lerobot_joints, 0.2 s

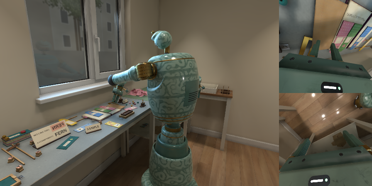R joints 53 26 99 88 88 126 22, 165 -676 792, 0 0 -100, 0 100 0, 110. L joints 83 13 -90 67 107 -129 118, 563 162 833, 0 46 -89, -30 85 44, 35. Torso joints 285. Base. Camera -633 942 1268, 71 -66 -24, -68 -73 0
{"right_j1.pos": 52.7, "right_j2.pos": 25.9, "right_j3.pos": 98.9, "right_j4.pos": 88.3, "right_j5.pos": 87.9, "right_j6.pos": 126.0, "right_j7.pos": 22.0, "right_grip.pos": 100, "left_j1.pos": 82.9, "left_j2.pos": 12.7, "left_j3.pos": -90.2, "left_j4.pos": 66.5, "left_j5.pos": 107.1, "left_j6.pos": -128.7, "left_j7.pos": 118.3, "left_grip.pos": 32, "t1.pos": 285.0, "forward.pos": 0.0, "left.pos": 0.0, "turn_left.pos": 0.0}

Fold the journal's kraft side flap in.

{"right_j1.pos": 52.6, "right_j2.pos": 26.0, "right_j3.pos": 98.9, "right_j4.pos": 88.2, "right_j5.pos": 87.9, "right_j6.pos": 126.0, "right_j7.pos": 22.0, "right_grip.pos": 100, "left_j1.pos": 83.3, "left_j2.pos": 2.3, "left_j3.pos": -92.6, "left_j4.pos": 51.9, "left_j5.pos": 116.5, "left_j6.pos": -135.4, "left_j7.pos": 119.1, "left_grip.pos": 29, "t1.pos": 285.0, "forward.pos": -0.1, "left.pos": 0.2, "turn_left.pos": 0.0}
